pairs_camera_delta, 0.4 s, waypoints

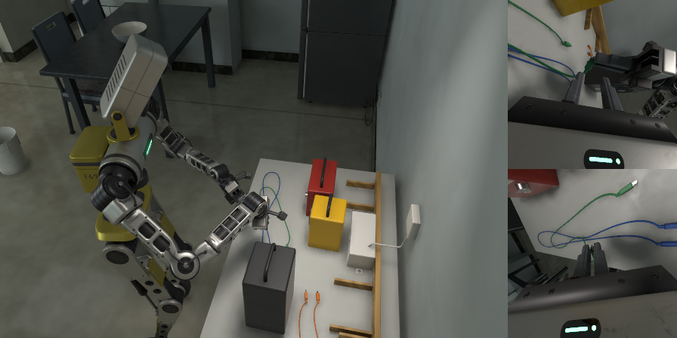R 44 185 1519, 21 36 91, -8 93 -35, 8. L -8 159 1554, 60 69 -40, -20 -35 -91, 32. Base. Camera 1274, -3 -75 -66

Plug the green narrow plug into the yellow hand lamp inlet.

R: position x=+0 y=+0 z=+0 rotation rx=+0.1 ry=+0.1 rz=+0.1 grip=-8 | L: position x=+2 y=+4 z=+0 rotation rx=-0.7 ry=+3.7 rz=-1.0 | base forward=+0 left=+0 turn_left=+0.0
